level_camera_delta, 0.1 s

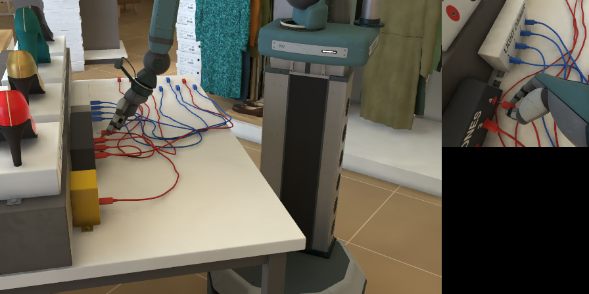R -303 590 1424, -45 59 -66, -23 64 73, 2, tips 16 35 123, 16 59 125, 7 45 63. Base. Camera 628, 1 41 91, 100 -2 0

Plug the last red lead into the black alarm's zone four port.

R494500499500500500498t501506498i501494498m500500501 B500500500
